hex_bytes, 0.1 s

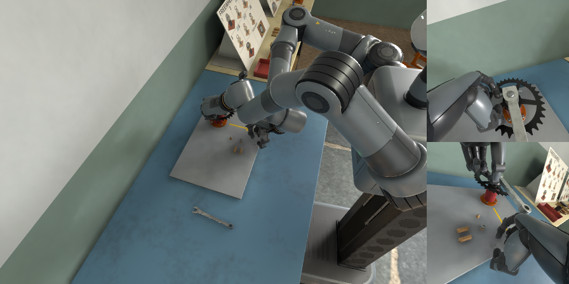R 135 824 643, -16 98 -12, -34 6 94, 10, tips 17 28 108, 26 65 109, 6 44 74, -13 40 66. L -12 751 723, 12 93 34, 98 -7 -17, 4, tips 17 -32 108, 25 -61 109, 6 -44 75, -13 -40 66. Camera 1682, -2 79 61, 100 3 0

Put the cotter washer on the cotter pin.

800800800800800800E34800800800800800800800800800800800800800800800800800800F56800800800800800800800800800800800800
